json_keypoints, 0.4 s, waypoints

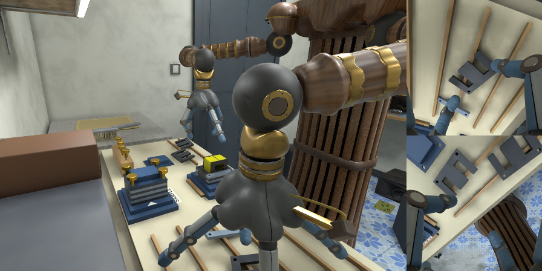R 558 -111 115, 0 0 -100, -100 -5 0, 89, tips 0 -54 179, 146 0 157, 0 54 179, -146 0 157. L 738 454 70, -7 -6 -100, 41 91 -8, 88, tips 0 54 179, 146 0 157, 0 -54 179, -146 0 157. Camera 951 687 391, -42 -85 -31, -90 44 2
{"right": {"points": [557.8, -110.9, 235.1, 611.8, -108.5, 115.1, 503.4, -113.6, 115.2], "thumb": [0.0, -54.0, 178.5], "index": [145.9, 0.0, 157.5], "middle": [0.1, 54.1, 178.6], "ring": [-146.1, 0.0, 157.5]}, "left": {"points": [746.7, 460.7, 189.0, 759.9, 503.2, 65.1, 715.6, 404.8, 73.9], "thumb": [0.0, 53.9, 178.6], "index": [146.0, 0.0, 157.3], "middle": [0.4, -54.0, 179.2], "ring": [-146.0, 0.1, 157.4]}}

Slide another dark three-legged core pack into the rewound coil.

{"right": {"points": [557.7, -110.8, 235.1, 611.7, -108.3, 115.0, 503.4, -113.4, 115.2], "thumb": [0.0, -54.1, 178.8], "index": [145.7, 0.0, 158.2], "middle": [0.3, 54.6, 178.9], "ring": [-145.5, 0.0, 156.9]}, "left": {"points": [746.9, 459.7, 187.2, 760.4, 502.7, 63.5, 715.8, 404.2, 72.0], "thumb": [0.0, 53.7, 178.9], "index": [146.2, 0.0, 157.3], "middle": [0.4, -53.7, 179.1], "ring": [-146.2, 0.1, 157.1]}}
